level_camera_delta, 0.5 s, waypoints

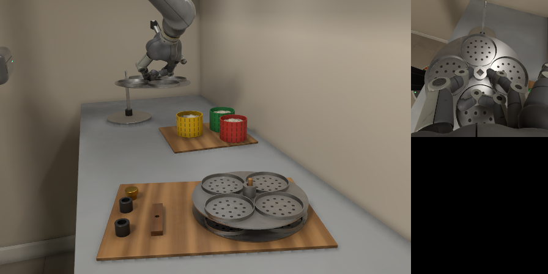R -179 198 1223, -38 71 59, 84 0 55, 24, tips 0 -23 176, 30 127 155, 0 24 177, -30 -25 119. Base. Camera 434, 0 33 94, 100 1 0

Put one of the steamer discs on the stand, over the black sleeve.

R405471673501450500485t500514495i500500500m500481493r500500501 B500500500
